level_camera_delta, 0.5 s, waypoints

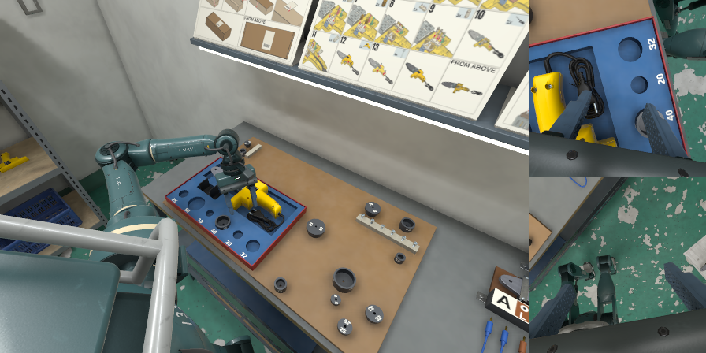R 208 402 -124, 0 100 0, 29 0 -96, 110. L -92 644 518, 13 93 -33, -92 0 -38, 64. Base. Camera 1561, -3 71 71, 100 4 0

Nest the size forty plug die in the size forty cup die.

R500500500 L688505518496433495500 B500500500
